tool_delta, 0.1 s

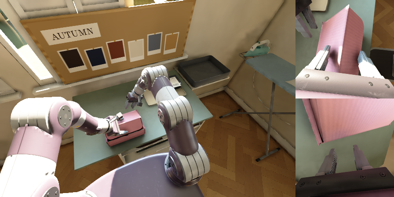R -130 740 523, -46 88 -13, -79 -47 -40, 44. L -146 685 344, 42 81 41, 35 28 -90, 72. Base. Head -22 51. Camera 1641, 0 78 63, 100 0 0

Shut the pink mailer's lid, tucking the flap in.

R508495530501505501492 L499499502504500503499
